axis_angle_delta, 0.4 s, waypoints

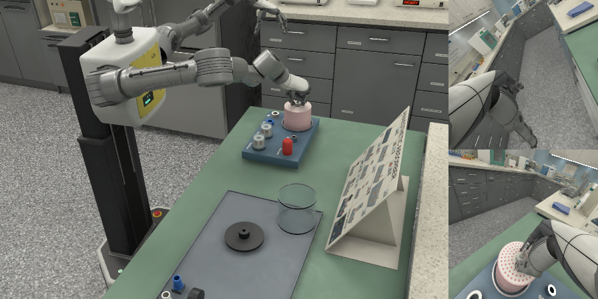R 638 180 140, -5 29 -96, 99 17 0, 11, tips 15 31 134, 17 68 136, 7 49 68, -12 46 60. L 443 540 274, -1 -1 -100, -93 -36 1, 104, tips 9 10 133, 25 -112 135, 7 -113 135, -11 -113 131. Base. Camera 888 -1304 954, -29 77 -56, 95 31 -7

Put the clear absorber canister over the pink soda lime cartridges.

right position: 0.2 -0.9 1.6; rotation: 0.38 -0.22 -0.90 0.4; gripper: 1.5; thumb: 0.0 -0.1 0.0; index: 0.0 0.4 0.0; middle: 0.0 -0.1 0.8; ring: 0.1 -0.2 0.9
left position: 0.0 -0.1 0.0; rotation: 0.45 -0.16 -0.88 0.8
base: 0.0 0.0 0.0
